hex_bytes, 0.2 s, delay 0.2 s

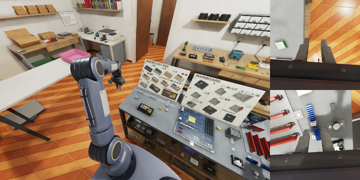R 727 615 54, -1 100 0, -67 0 -74, 24. L -140 558 566, 0 100 0, -86 0 52, 25. Base. Camera 694, 0 72 70, 100 0 0

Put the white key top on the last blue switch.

804802812800800800C8D800800800800800800C67800800800
